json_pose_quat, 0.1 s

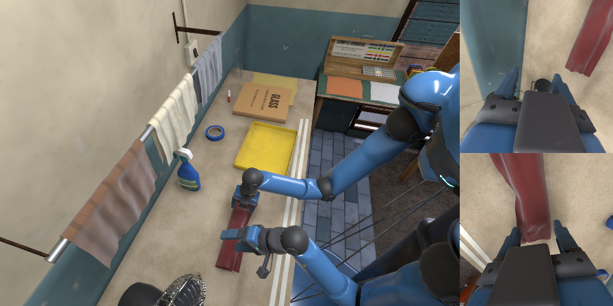R 538 -59 915, 13 0 -99, 99 -5 13, 70. L 529 148 1059, 79 -3 -61, -61 2 -79, 70. Base. Camera 449 448 1845, 18 -64 -75, -97 -26 -1
{"right": {"position": [0.538, -0.059, 0.915], "rotation": [0.046, 0.723, 0.688, 0.049], "gripper": 0.070}, "left": {"position": [0.529, 0.148, 1.059], "rotation": [0.307, -0.623, 0.645, -0.319], "gripper": 0.070}, "base": [0.000, 0.000, 0.000]}

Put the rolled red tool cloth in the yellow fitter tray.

{"right": {"position": [0.537, -0.072, 0.914], "rotation": [0.052, 0.723, 0.688, 0.049], "gripper": 0.075}, "left": {"position": [0.533, 0.151, 1.030], "rotation": [0.261, -0.643, 0.665, -0.274], "gripper": 0.074}}
